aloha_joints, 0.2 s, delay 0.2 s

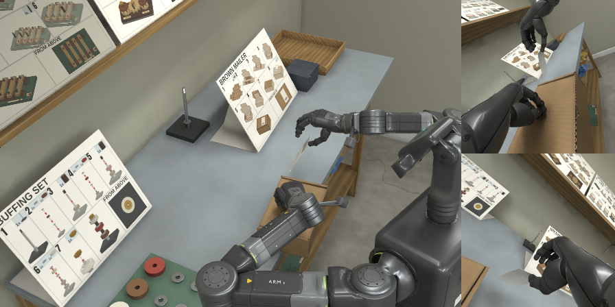R joints 81 54 -62 125 38 -63 56, 541 -140 181, 50 17 -85, 80 27 53, 31, tips 15 23 124, 21 70 126, 4 70 125, -13 70 121, -27 72 109. L joints 89 43 -83 136 36 -69 68, 430 31 86, 29 -18 -94, -80 50 -34, 0, tips 15 -55 121, 26 -50 123, 3 -48 123, -12 -51 122, -27 -53 109. Torso joints 224. Base. Camera -269 856 1177, 59 -50 -64, -67 -74 -4
[1.545, 0.757, -1.451, 2.379, 0.625, -1.198, 1.190, 0.00, 0.015, -0.055, 0.121, 0.026, -0.050, 0.123, 0.003, -0.048, 0.123, -0.012, -0.051, 0.122, -0.027, -0.053, 0.109, 1.422, 0.942, -1.078, 2.185, 0.667, -1.103, 0.969, 0.32, 0.015, 0.023, 0.124, 0.021, 0.070, 0.126, 0.004, 0.070, 0.125, -0.013, 0.070, 0.121, -0.027, 0.072, 0.109, 0.224, 0.000, 0.000, 0.000]

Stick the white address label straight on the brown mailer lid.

[1.549, 0.823, -1.473, 2.281, 0.662, -1.056, 1.099, 0.00, 0.010, -0.044, 0.124, 0.027, -0.051, 0.123, 0.003, -0.052, 0.125, -0.012, -0.051, 0.122, -0.028, -0.053, 0.109, 1.422, 0.940, -1.079, 2.181, 0.668, -1.101, 0.967, 0.32, 0.015, 0.023, 0.125, 0.021, 0.069, 0.126, 0.004, 0.069, 0.125, -0.013, 0.070, 0.121, -0.028, 0.072, 0.110, 0.224, 0.000, 0.000, 0.000]
